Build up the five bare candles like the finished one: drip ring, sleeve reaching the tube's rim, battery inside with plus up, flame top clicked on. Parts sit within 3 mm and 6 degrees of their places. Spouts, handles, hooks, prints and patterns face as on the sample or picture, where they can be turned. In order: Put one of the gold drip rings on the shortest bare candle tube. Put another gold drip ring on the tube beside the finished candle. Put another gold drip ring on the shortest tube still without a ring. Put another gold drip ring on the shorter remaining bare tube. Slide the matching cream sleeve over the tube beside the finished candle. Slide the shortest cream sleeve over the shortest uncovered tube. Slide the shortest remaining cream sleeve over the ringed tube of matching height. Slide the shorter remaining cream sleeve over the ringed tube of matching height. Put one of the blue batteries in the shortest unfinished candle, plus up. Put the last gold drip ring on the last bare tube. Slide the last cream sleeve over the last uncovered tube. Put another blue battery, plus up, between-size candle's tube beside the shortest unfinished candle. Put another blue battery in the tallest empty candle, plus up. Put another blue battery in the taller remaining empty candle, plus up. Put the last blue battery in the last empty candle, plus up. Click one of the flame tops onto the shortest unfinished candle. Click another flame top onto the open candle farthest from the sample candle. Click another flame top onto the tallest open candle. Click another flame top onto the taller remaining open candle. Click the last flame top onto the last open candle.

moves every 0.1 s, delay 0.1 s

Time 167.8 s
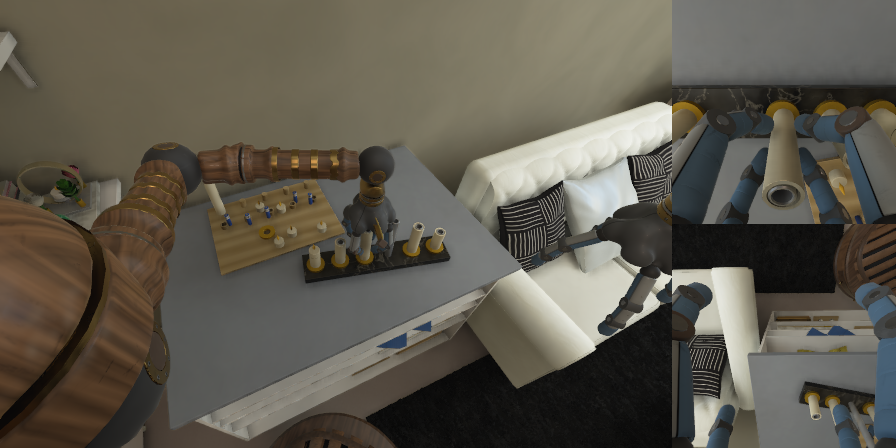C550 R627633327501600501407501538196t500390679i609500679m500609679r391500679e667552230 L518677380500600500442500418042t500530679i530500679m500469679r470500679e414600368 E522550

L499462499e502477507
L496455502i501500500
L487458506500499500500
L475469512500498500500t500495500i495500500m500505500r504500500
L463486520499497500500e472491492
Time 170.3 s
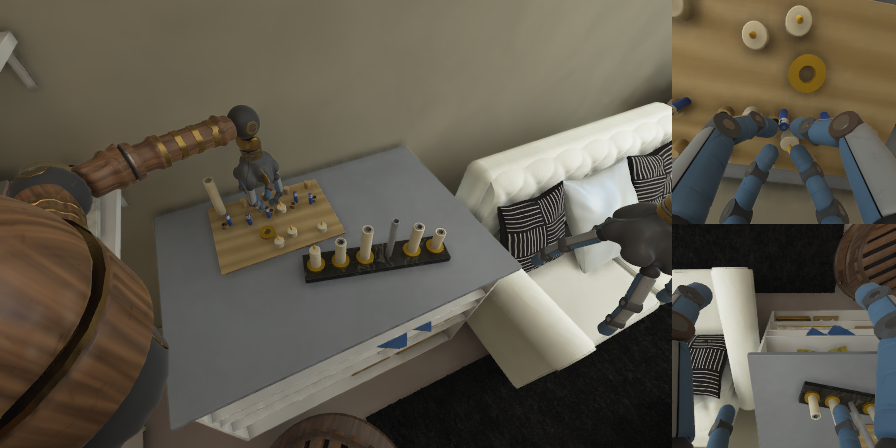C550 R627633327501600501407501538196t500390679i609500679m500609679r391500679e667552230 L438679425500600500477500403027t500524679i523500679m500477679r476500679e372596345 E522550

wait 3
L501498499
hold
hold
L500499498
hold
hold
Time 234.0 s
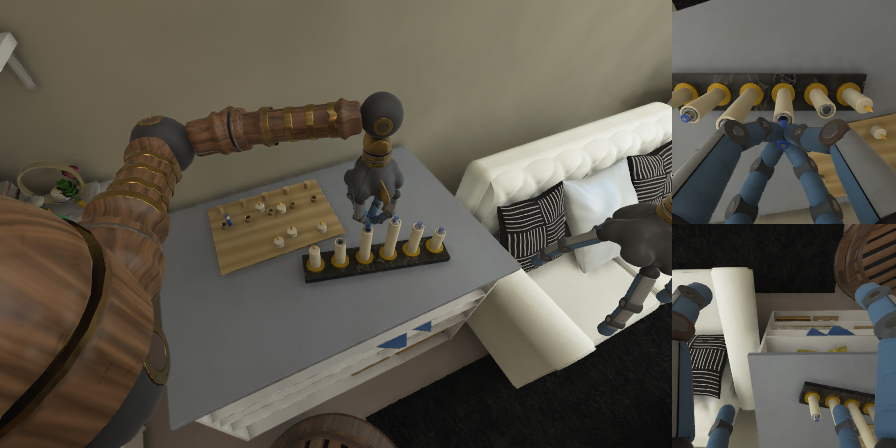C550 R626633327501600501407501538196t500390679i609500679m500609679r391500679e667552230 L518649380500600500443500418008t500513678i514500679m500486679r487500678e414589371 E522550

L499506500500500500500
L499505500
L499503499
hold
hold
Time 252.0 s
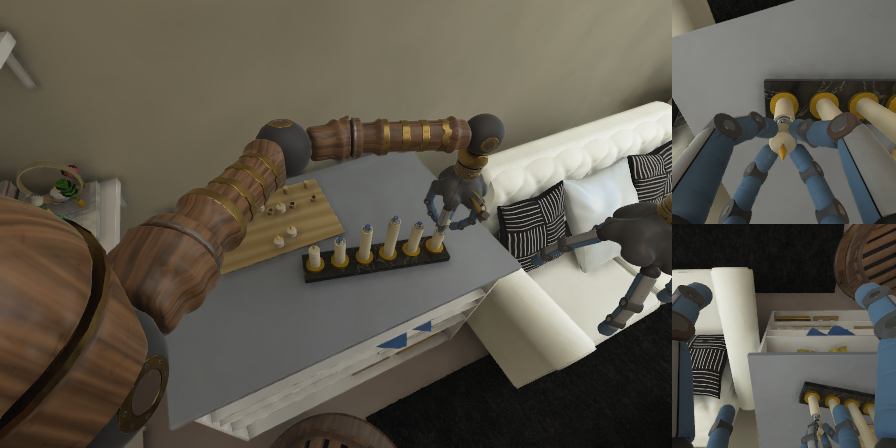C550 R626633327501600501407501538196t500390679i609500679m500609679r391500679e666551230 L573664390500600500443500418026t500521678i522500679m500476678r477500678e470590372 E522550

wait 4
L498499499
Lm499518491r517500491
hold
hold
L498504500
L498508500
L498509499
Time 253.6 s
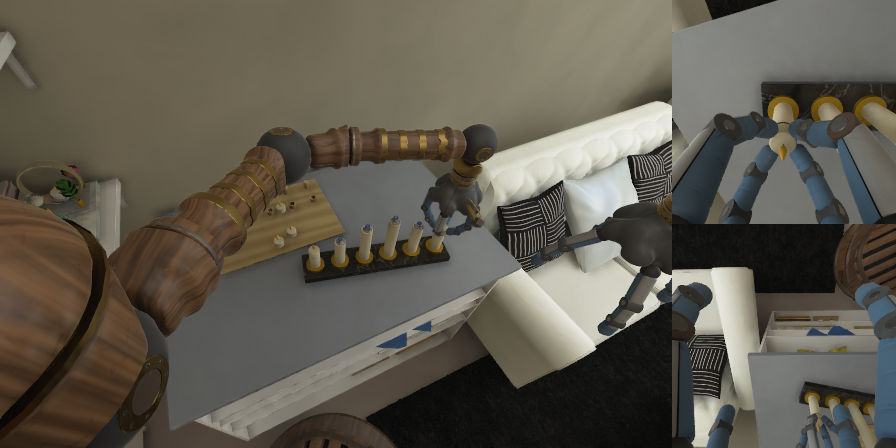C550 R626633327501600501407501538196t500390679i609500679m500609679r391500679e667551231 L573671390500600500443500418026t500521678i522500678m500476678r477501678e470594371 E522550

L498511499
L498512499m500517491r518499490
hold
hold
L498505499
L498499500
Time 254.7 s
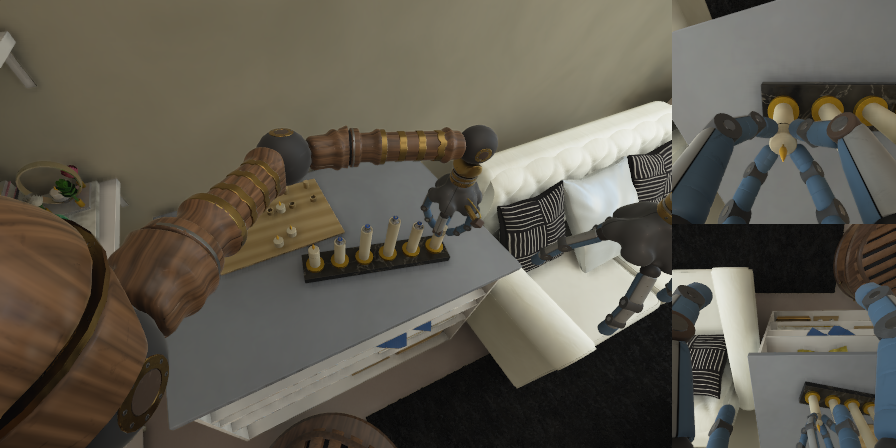C550 R626633327501600501407501538196t500390679i609500679m500609679r391500679e666551230 L573671389500600500443500418026t500521679i523500679m500476677r477501678e470594370 E522550

hold
L499498500t500491495i485500492m500513494r514500494
L499499500t500497498i495500497m500504498r505500498
Lt500501500i501500500m500499500r499500500
Lt500501500i501500500m500498500
Lt500501500i501500500m500498500r498500500
L498498499t500499500i499500500m500500499r500500499
L498490499t500502499i502500499m500497500r497500499
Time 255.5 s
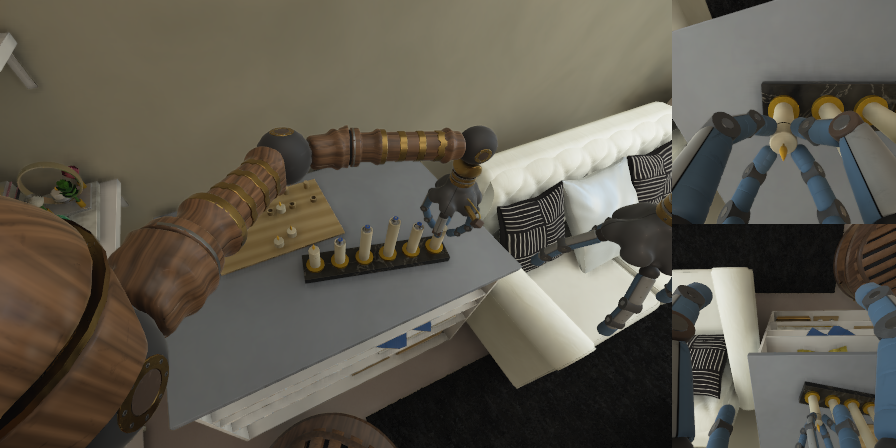C550 R626633327501600501407501538196t500390679i609500679m500609679r391500679e666552231 L573672390500600500443500418031t500524679i525500679m500474678r475501678e470594371 E522550

L498479499t500509499i508500499m500492500r493499500
L498465499i509500499m500492501
L496455499t500506500i506500500m500495501r495499501e501477505
L492451500m500500502e497473506
L486452501m500501501
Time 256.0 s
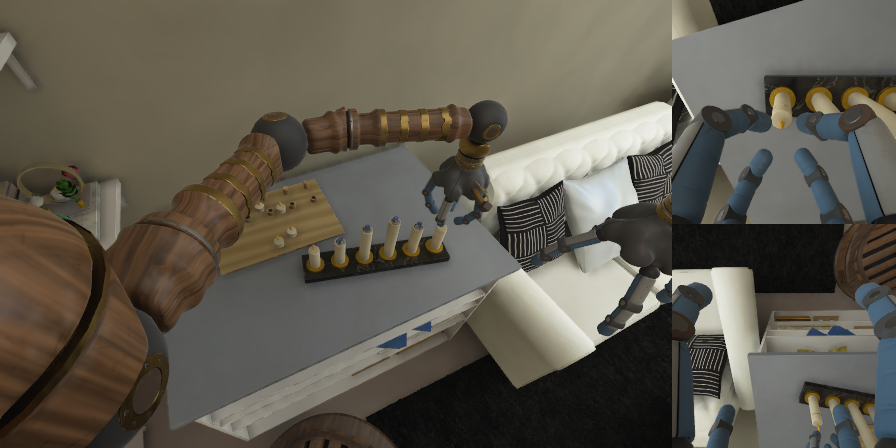C550 R626633327501600501407501538196t500390679i609500679m500609679r391500679e666551230 L571652390500600501443501418046t500533678i533500679m500467679r469500678e467584373 E522550

L475458503499498500500
L464467505499496500500
L455483506500494500500e463496505
L450500507500493501500e459503503
L450511506499492501500e457510500
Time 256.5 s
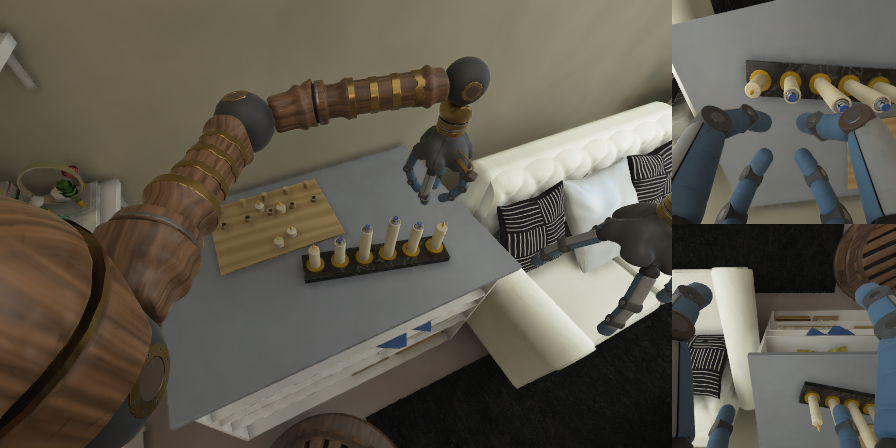C550 R626633327501600501407501538196t500390679i609500679m500609679r391500679e667552231 L554638392501600501448501414045t500533678i533500679m500468679r468500678e453579376 E522550

L451515506499491500500e458513498
L451516507499490500500e459512496
L451517506499490501500
L451517506500490501500
L451516506500489501500e461512490
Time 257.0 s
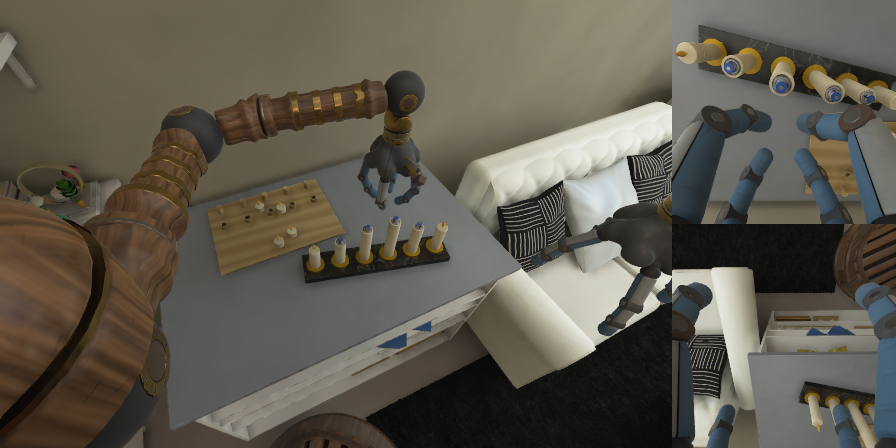C550 R626633327501600501407501538196t500390679i609500679m500609679r391500679e667552230 L525647397500600500467500406045t500533678i533500679m500468679r468500678e423587373 E522550

L451516506500489500500e461511488
L451516507500489500500e461512486
L451517506499489500500e462512484
L452516506499490500500
L452516506500491501500
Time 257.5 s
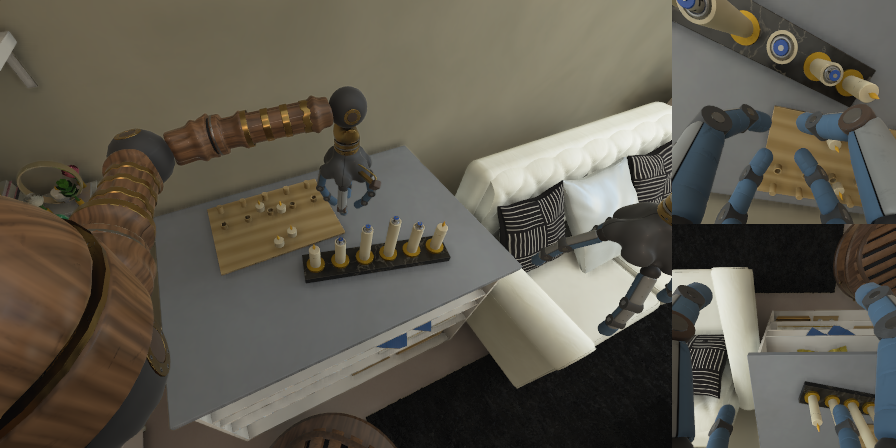C550 R627633327501600501407501538196t500390679i609500679m500609679r391500679e667552230 L498657401501600500487500401045t500533678i533500679m500468679r468500678e400593364 E522550

L452517506500491501500e468509481
L452517506500491500500e469508480
L452517506500492500500e472508480
L454521506500494501500
L458523506500496501500
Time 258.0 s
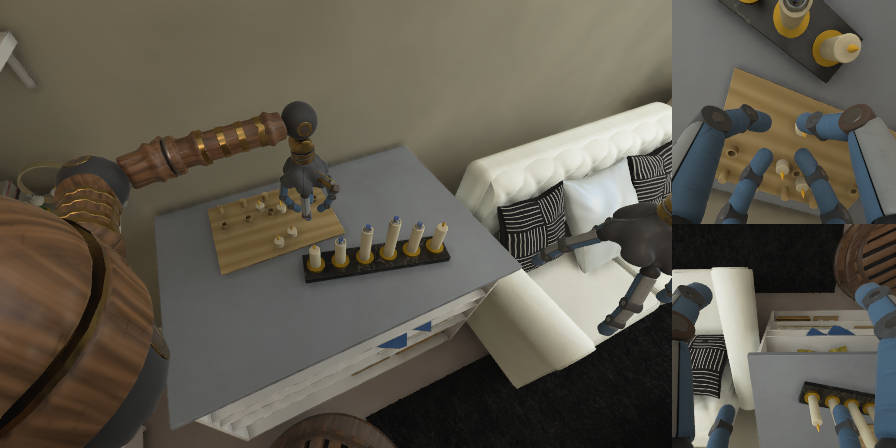C550 R627633327501600501407501538196t500390679i609500679m500609679r391500679e667552231 L472668405500600500503500400045t500533678i533500679m500468679r468500678e382599352 E522550

L466525504500498500500
L476525502501499500500e490510488
L487521500e497506495
L495513500
L499506499
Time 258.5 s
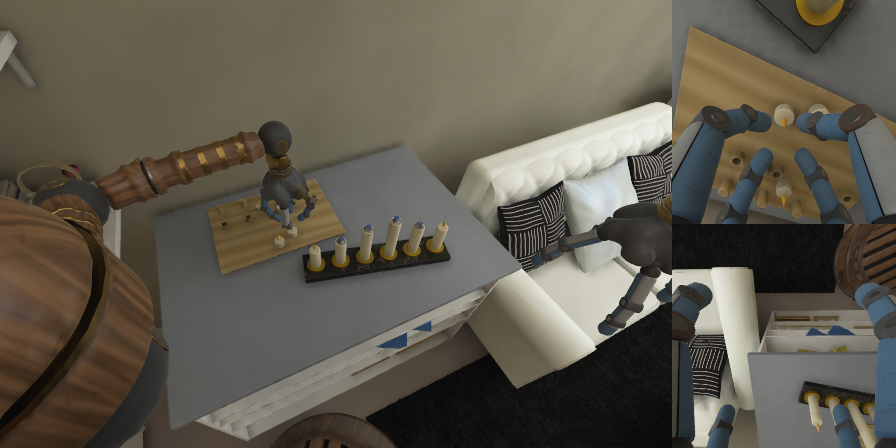C550 R627633327501600501407501538196t500390679i609500679m500609679r391500679e667552231 L461680406500600500505500400045t500533678i533500679m500468679r468500678e376604345 E522550

hold
hold
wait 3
L501499499
hold
hold
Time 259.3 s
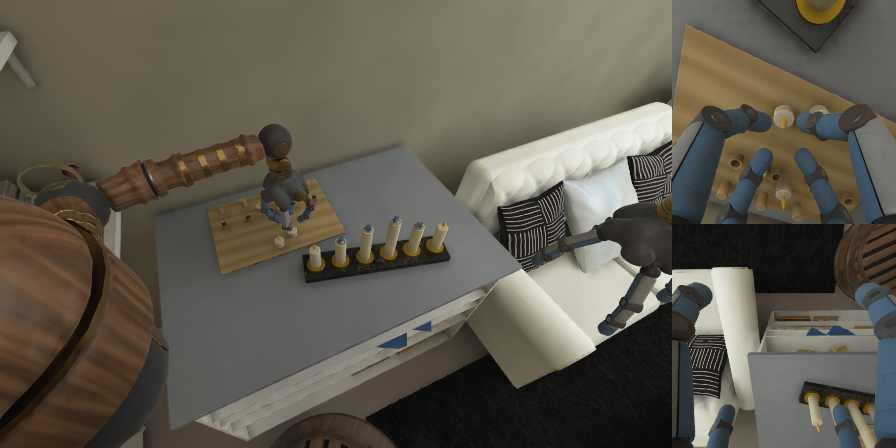C550 R627633327501600501407501538196t500390679i609500679m500609679r391500679e667552231 L461680406500600500505500400045t500533678i533500679m500468679r468500678e376604345 E522550

hold
L500509499
L500520499
L500526500
L499526500t500498501i498500501m500503500r502500501
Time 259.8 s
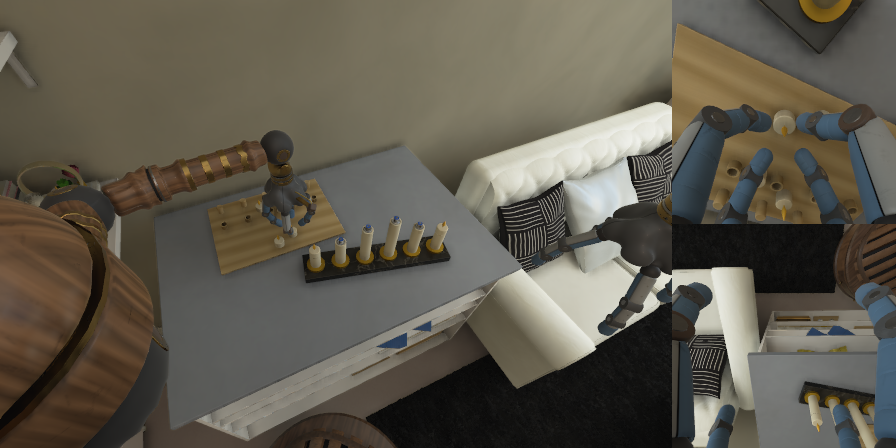C550 R627633327501600501407501538196t500390679i609500679m500609679r391500679e667552231 L461686406500600500505500400045t500533678i533500679m500468679r468500678e377607344 E522550

L499519499t500496501i496500501m500505500r504500501
L500512498t500496500i495500500m500505500e504503501
Lt500494500i494500500m500506500r506500500e503500502
L499500499t500494500i494500500m500506500r506500500
Lt500495500i494500500m500506500r506500500
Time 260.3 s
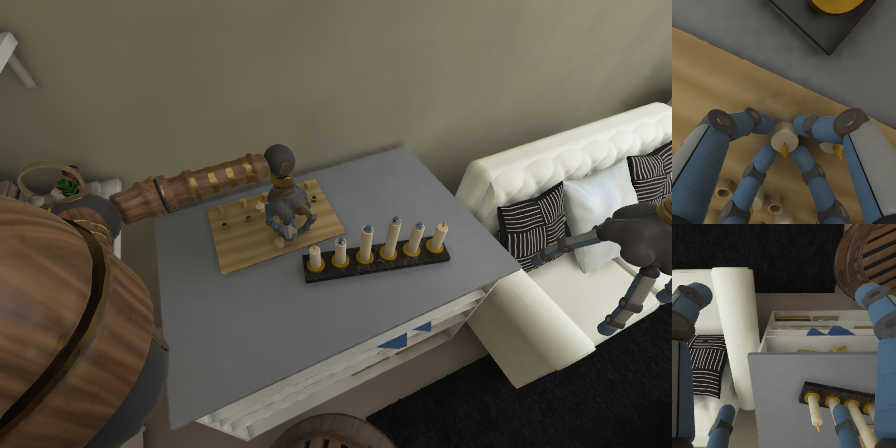C550 R627633327501600501407501538196t500390679i609500679m500609679r391500679e667552231 L461695406500600500505500400034t500527679i528500679m500474679r473500679e378611343 E522550

Lt500494499i494500499m500506499r506500499
Lt500499499i493500499m500501499r502500499
Lt500495497i492500496m500508496r508500496
Lt500490495i486500492m500515492r515500492
Li486500492r516500492
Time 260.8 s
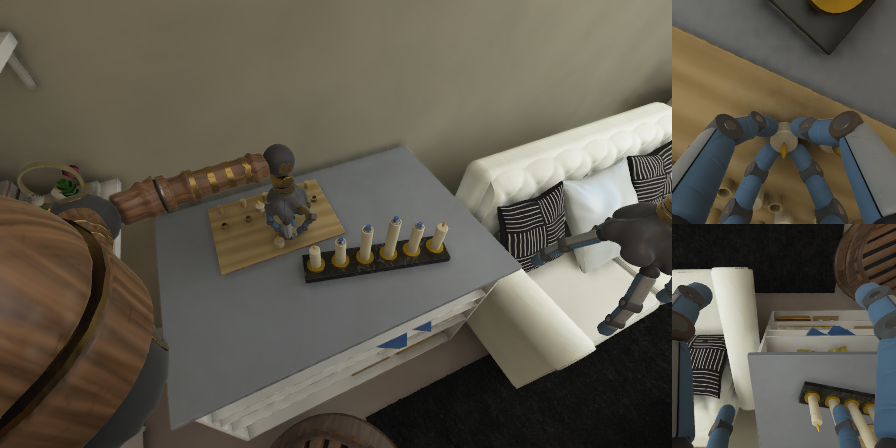C550 R627633327501600501407501538196t500390679i609500679m500609679r391500679e667552231 L461694406500600500505500400027t500523679i523500679m500477679r477500679e378611343 E522550

L500498499
L500491499m499514493
L502482499
L511473497
L521466494500502500500e510485516
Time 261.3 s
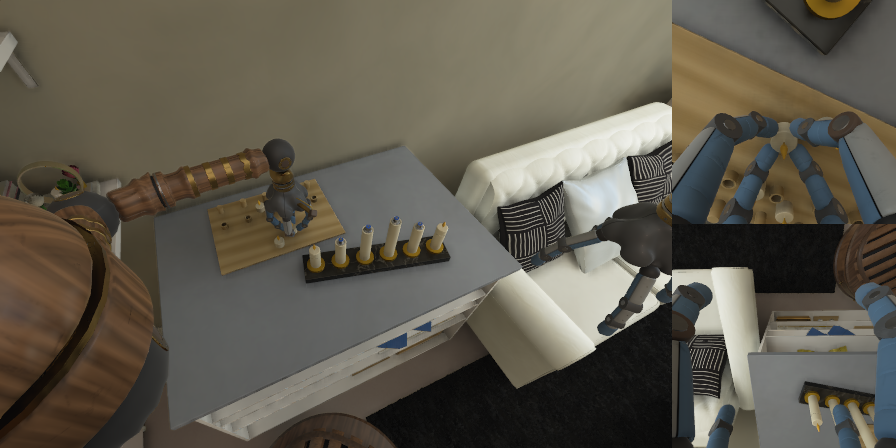C550 R627633327501600501407501538196t500390679i609500679m500609679r391500679e667552231 L462689406500600500505500400026t500523679i523500679m500477679r477500679e378610344 E522550

L531465493499504500500e516483521
L538467492499506500500t500490495i485499492m499516492r516500492e523485524
L541471491500507500500t500488494i483499491m499518490r518501490e527488524
L542473490500508500500i482500490m499519490r519501490e529487524
L543474489500510500500
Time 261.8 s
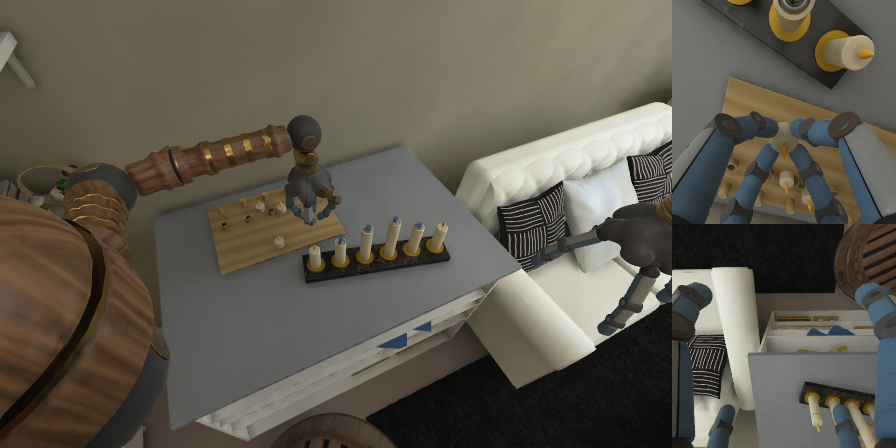C550 R627633327501600501407501538196t500390679i609500679m500609679r391500679e667552231 L481671402500600500495500400026t500523679i523500679m500478679r477500679e386602354 E522550

L544474490500511500500
L544475490500511500500
L544475490500512499500e536486520
L543475491500512499500e537484519
L543475491500512500500e540484518
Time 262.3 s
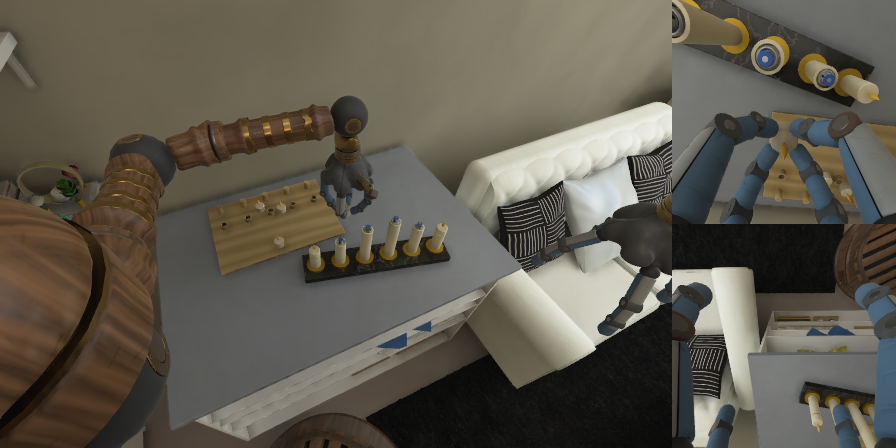C550 R627633327501600501407501538196t500390679i609500679m500609679r391500679e667552231 L508656396500600500471500404025t500523679i522500679m500478679r477500679e408592368 E522550

L543476490500512500500e541485516
L543475490500511499500e540487513
L542475490500511499500e541487511
L543475490500510500500e544483510
L544479490500509500500e546484508
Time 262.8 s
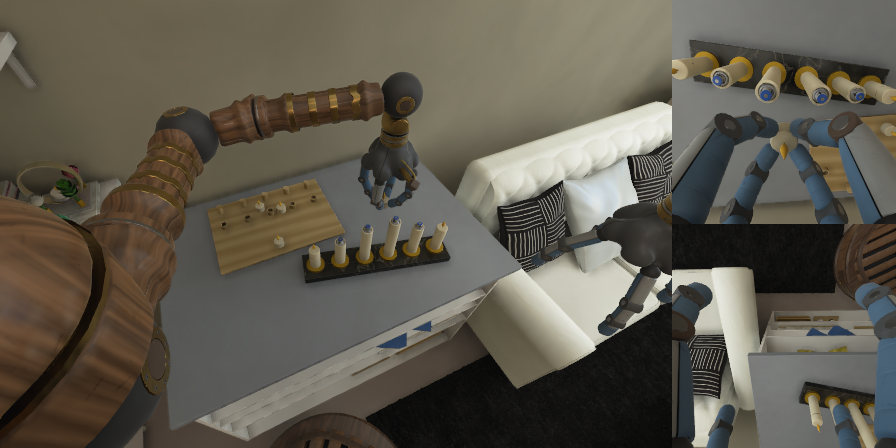C550 R626633327501600501407501538196t500390679i609500679m500609679r391500679e667551230 L533642391499600500451499413025t500523679i522500679m500478679r477500679e431583375 E522550

L545485490500508499500e546490505
L542502490500506499500t500487493i482500490m500519490r520500489e541502501
L535519492500504499500e535511498
L522530494e523515497
L510533497e511517497
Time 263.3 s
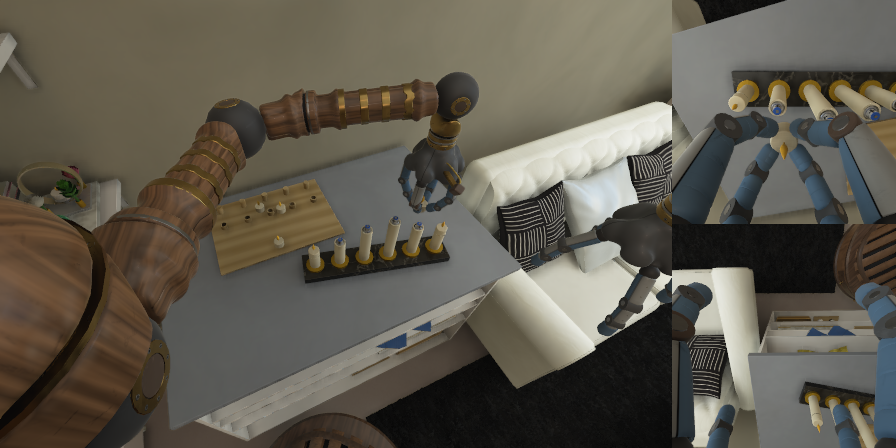C550 R626633327501600501407501538196t500390679i609500679m500609679r391500679e666552231 L553645387499600499442499418025t500523679i523500679m500478679r478500679e449582376 E522550

L501526499501500499500
L498516499
L498507499
hold
hold
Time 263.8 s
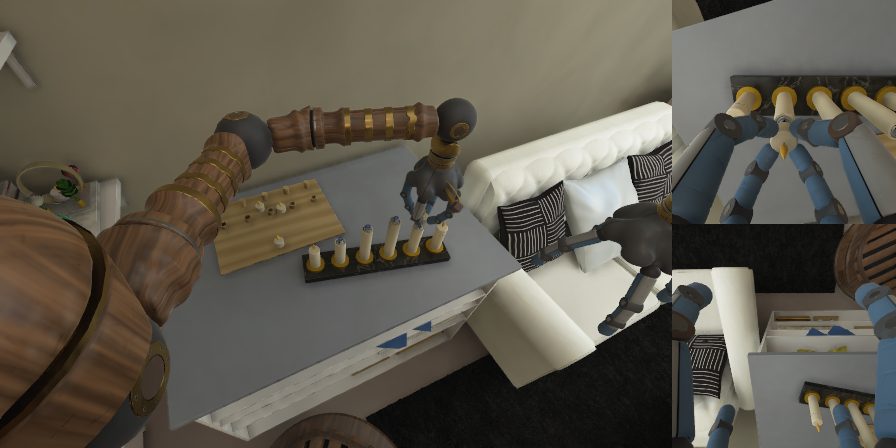C550 R626633327501600501407501538196t500390679i609500679m500609679r391500679e667551230 L555654387500600500442500418025t500523679i523500679m500478679r478500679e451588375 E522550

hold
hold
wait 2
L497499500
hold
L498500499
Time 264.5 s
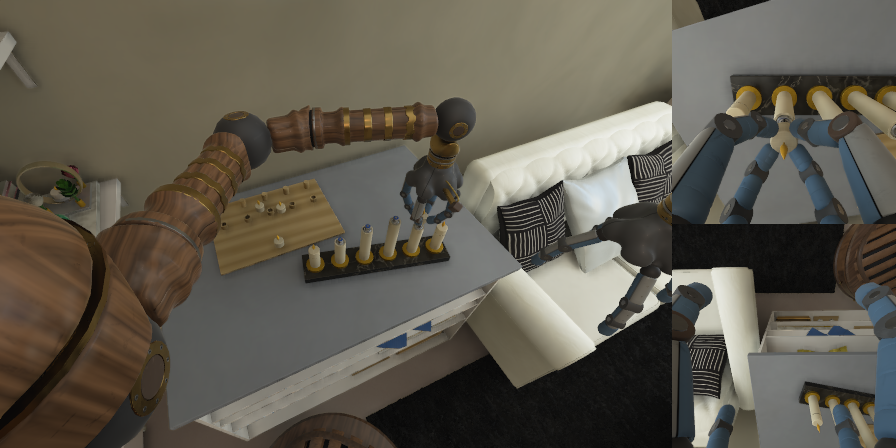C550 R626633327501600501407501538196t500390679i609500679m500609679r391500679e667551230 L555654387500600500442500418025t500523679i523500679m500478679r478500679e451588375 E522550

hold
hold
L499503499
L499508499
L499509499
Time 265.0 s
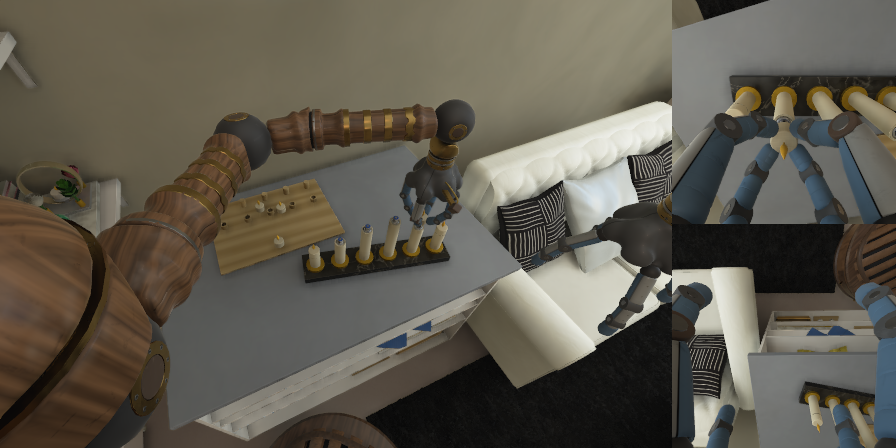C550 R626633327501600501407501538196t500390679i609500679m500609679r391500679e667551230 L555657387500600500442500418025t500523679i523500679m500478679r478500679e451589375 E522550

L498508499
L498510499
L498512499
L499510499
L498510499
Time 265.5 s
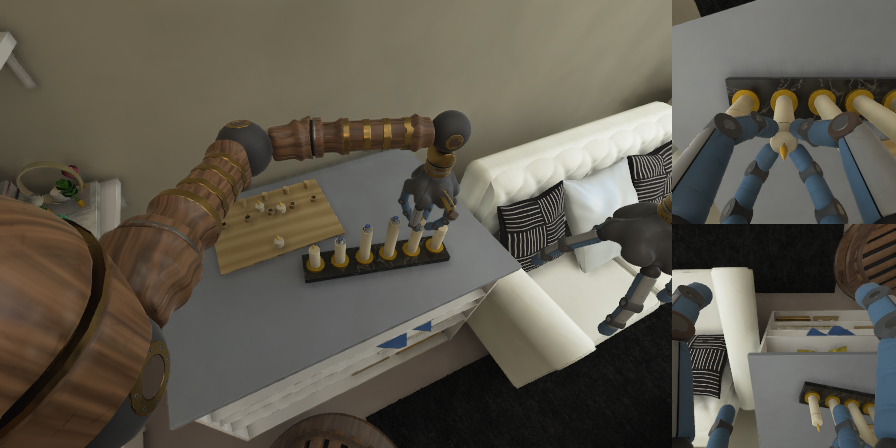C550 R626633327501600501407501538196t500390679i609500679m500609679r391500679e667551231 L555661387500600500442500418025t500522678i522500679m500478679r478500679e451592374 E522550

L498512499e503503499
L498512499
hold
hold
hold
L498505499
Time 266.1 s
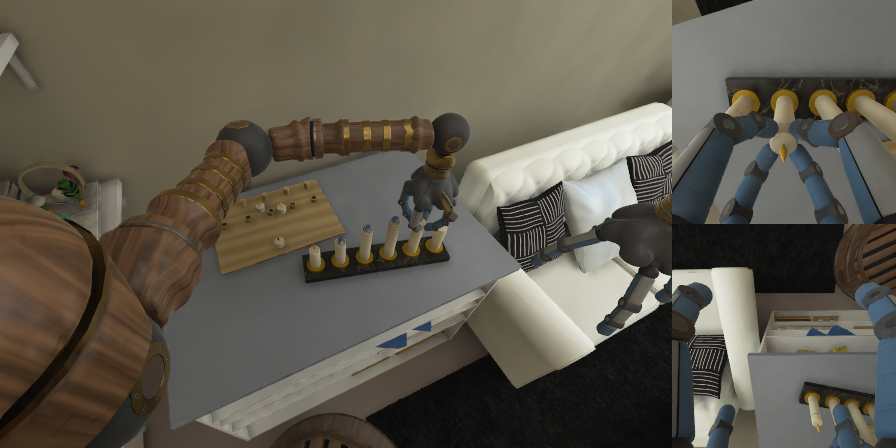C550 R627633327501600501407501538196t500390679i609500679m500609679r391500679e667552232 L555662387501600500442501418025t500522678i522500678m500478678r478500678e451592375 E522550

L499500500
L499498500
L498497499
L498497499
hold
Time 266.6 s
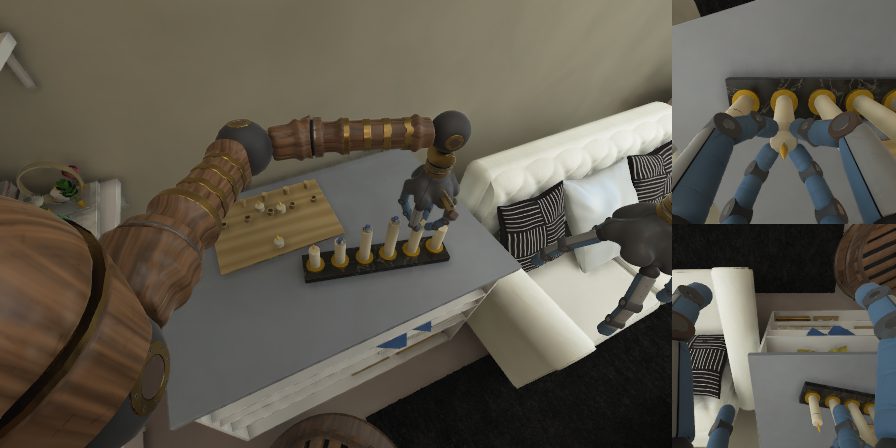C550 R626633327501600501407501538196t500390679i609500679m500609679r391500679e667552230 L555661387500600500442500418025t500523678i523500678m501478679r478500679e451592374 E522550

hold
L499499499t500493497i490500495m500510495r510500495
L499500499t500501500i499500500m500501500r501500500
Li501500500m500499500r499500500
Lt500502500i502500500m500499500r499500500
Li502500499m500498499r498500499
L498499500t500499499i499500499m500501499r501500499
L498490500t500504500i504500500m500494500r495500500
L498478499t500507500i507500500m500492500r493500500
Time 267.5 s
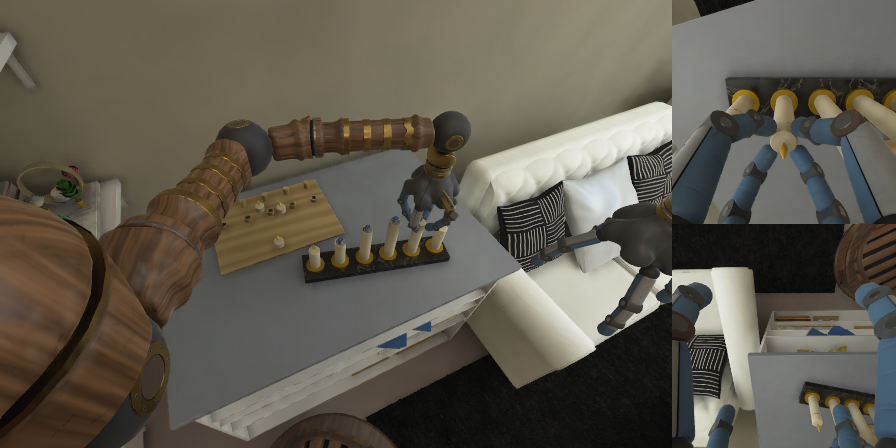C550 R626633327501600501407501538196t500390679i609500679m500609679r391500679e667552230 L555661387500600500442500418030t500525679i525500678m501475679r475500679e451592374 E522550

L494465499t500507500e499481504
L487458500t500504500e494476505
L472463502m499499500r498500500
L459475503
L450491504
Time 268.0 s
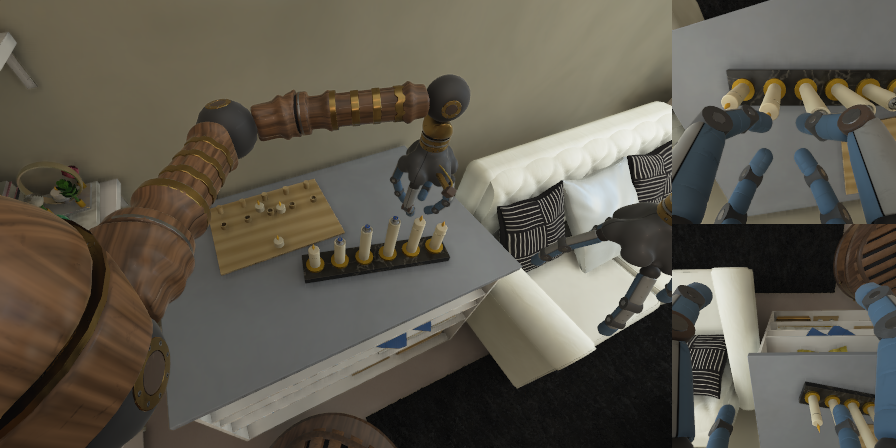C550 R626633327501600501407500538196t500390679i609500679m500609679r391500679e666551231 L544641388500600501442501418045t500532679i532500678m500468679r468500679e439582376 E522550

L448503505e455505495
L448511504e454507492
L449514504e456509490
L449515503e458510488
L449514503e457511485
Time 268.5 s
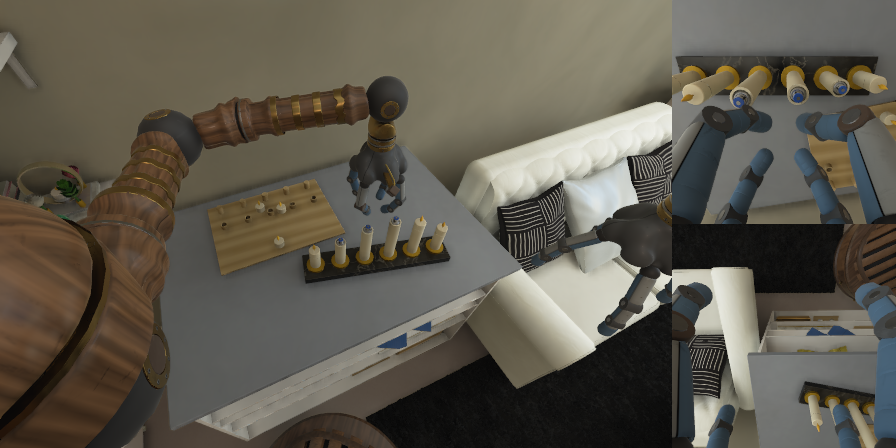C550 R626633327501600501407501538196t500390679i609500679m500609679r391500679e667551230 L519646390501600500442501418045t500532679i532500678m500468679r468500679e418585372 E522550

L449513504e458509483
L448514504e461507482
L449514504e461507480
L450514504e462507478
L450513504e464505477
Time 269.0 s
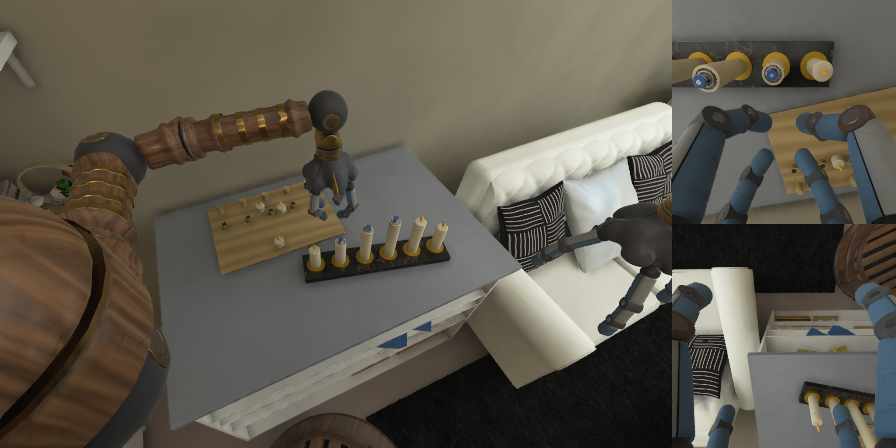C550 R627633327501600501407501538196t500390679i609500679m500609679r391500679e667552230 L488655393501600500442500418045t500532679i532500678m500468679r468500679e388591359 E522550

L449513503
L450516503
L452518504
L455523504e476507476
L460528503e480508478
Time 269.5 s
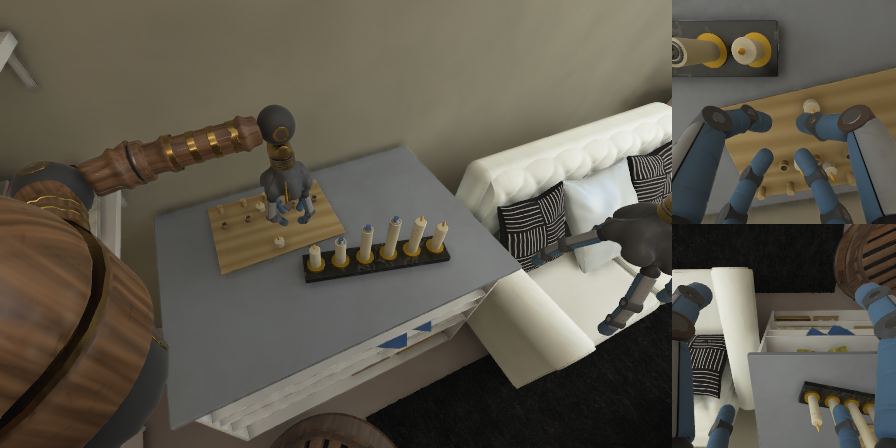C550 R627633327501600501407501538196t500390679i609500679m500609679r391500679e667552231 L461665396501600500442500418045t500532679i532500678m500468679r468500679e370595343 E522550

L470532501e488512483
L481531500
L491523500
L497515499
L500507499
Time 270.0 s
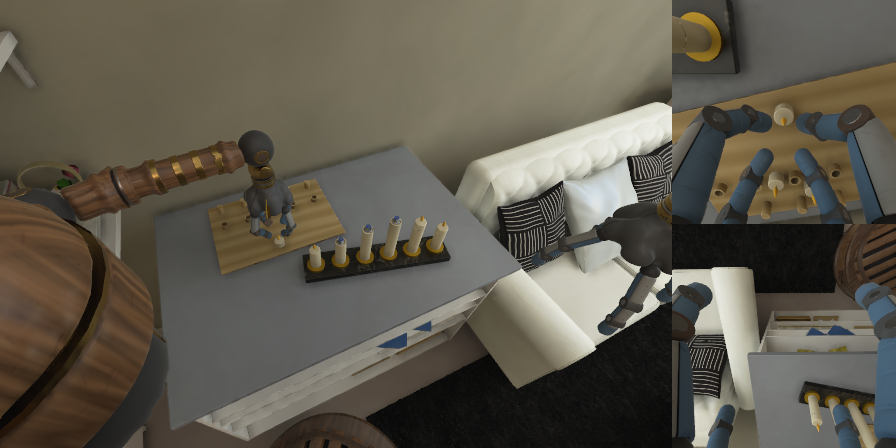C550 R627633327501600501407501538196t500390679i609500679m500609679r391500679e667552231 L451680396500600500442500418045t500532679i532500678m500468679r468500679e366602336 E522550

L500501499
hold
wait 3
L501499499
L502499498
hold
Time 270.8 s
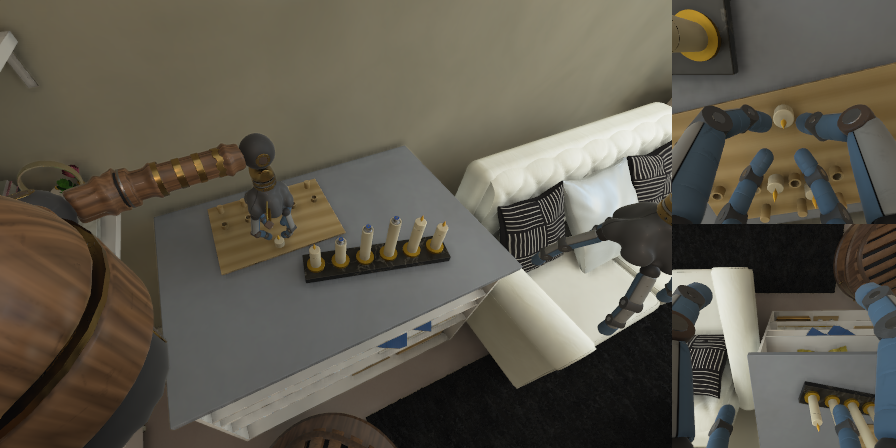C550 R627633327501600501407501538196t500390679i609500679m500609679r391500679e667552231 L451680396500600500442500418045t500532679i532500678m500468679r468500679e366602336 E522550

L500499499
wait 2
L500509499
L499520499
L499526499e505510500
L499526499t500498500i498500500m500502500r502500500
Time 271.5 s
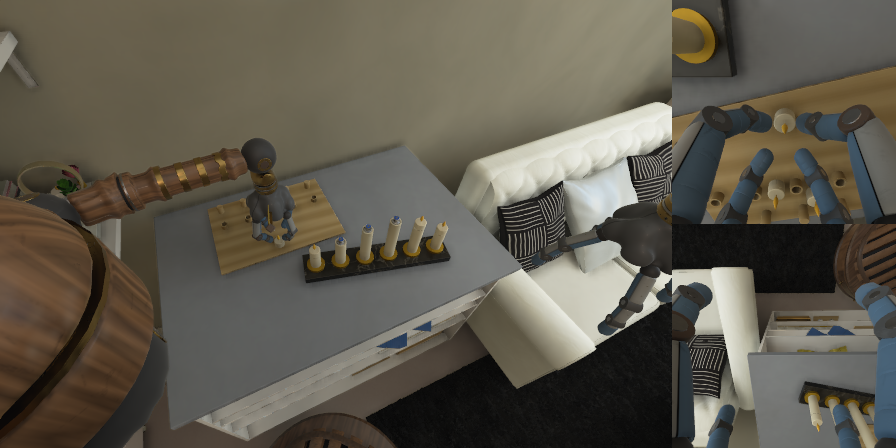C550 R627633327501600501407501538196t500390679i609500679m500609679r391500679e667552231 L451686396500600500442500418045t500532679i532500678m500468679r468500679e367605336 E522550

L500519499t500495500i496500500m500504500r505500500
L500512499
L500505499t500495500i496500500m500504500r505500500
Lt500495500i496500500m500504500r505500500
Li496500500m500504500r505500500
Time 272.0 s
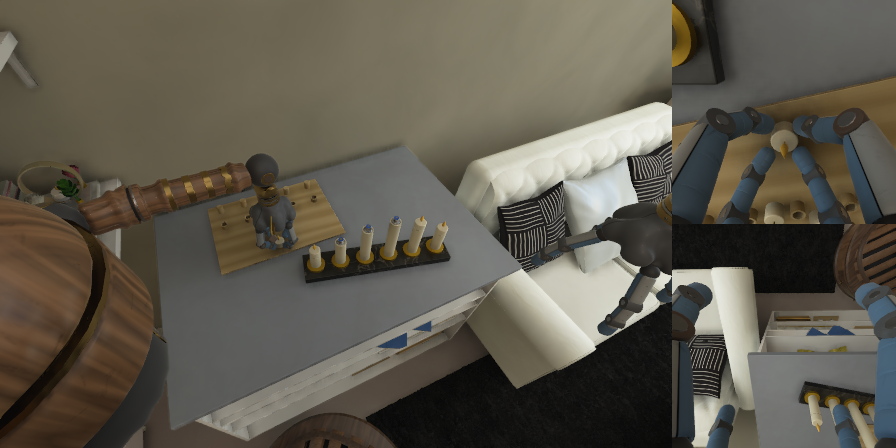C550 R627633327501600501407501538196t500390679i609500679m500609679r391500679e667552231 L452694396500600500442500418035t500526679i528500679m500472679r473500679e368609335 E522550

Lt500495500i496500500m500505500r505500500
Lt500495500i496500500m500505500r505500500
Lt500499500i500499500m500501500r501500500
Lt500496497i493500496m500508496r508500496
Lt500491494i486500492m500515491r515500491
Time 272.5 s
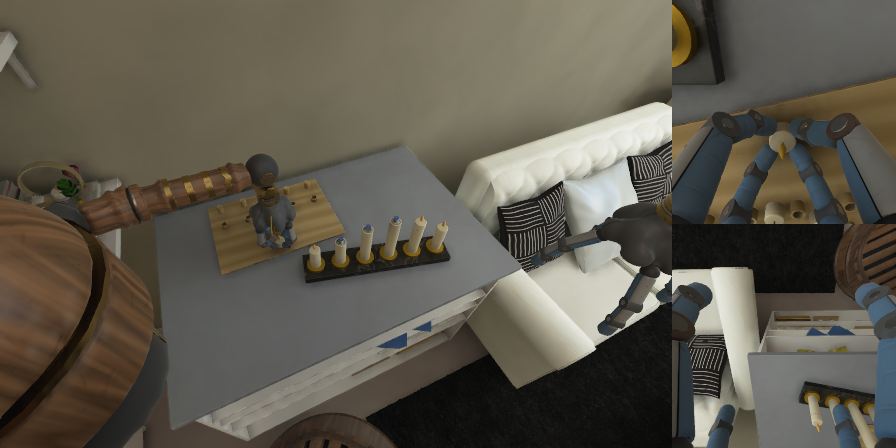C550 R627633327501600501407501538196t500390679i609500679m500609679r391500679e667552231 L452694396500600500442500418028t500523680i525500679m500475680r477500680e368608335 E522550

Lt500487493i481500490m500520489r520500489
hold
L499494499m500518491r518500490
L500486499i483499491
L502474499
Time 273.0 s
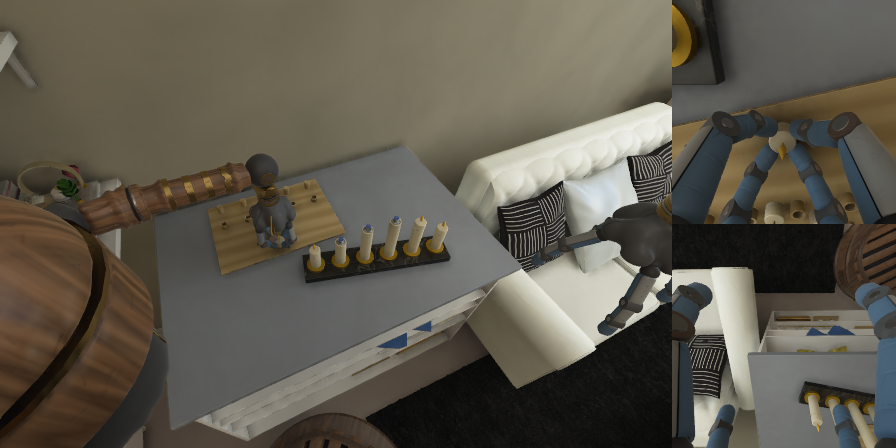C550 R627633327501600501407501538196t500390679i609500679m500609679r391500679e667552231 L451694396500600500442500418026t500522678i524501678m500476678r478500678e368608335 E522550

L506461499
L513454497e504479515
L521453496e509477520
L530457495e516481524
L538464493e523487527
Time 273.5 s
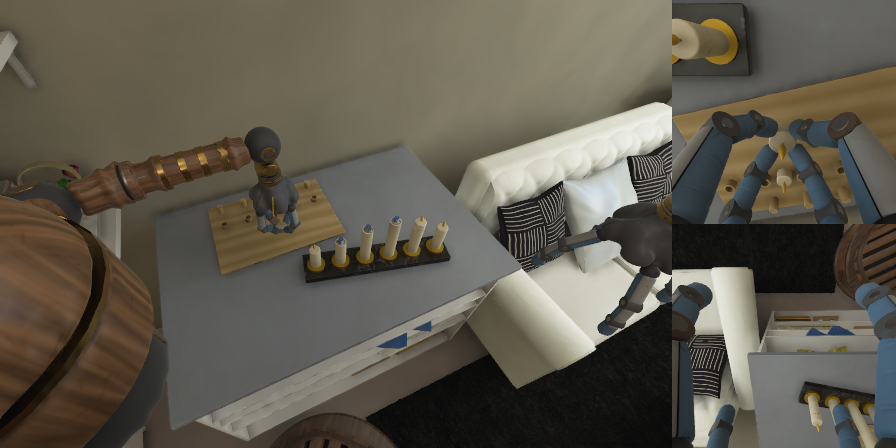C550 R627633327501600501407501538196t500390679i609500679m500609679r391500679e668552231 L457673396500600500443500418026t500522678i524501678m500476678r478500678e368599340 E522550

L544471493e529491529
L548477492e535494530
L550482491e538494530
L550483491e541493529
L550483492e543494527
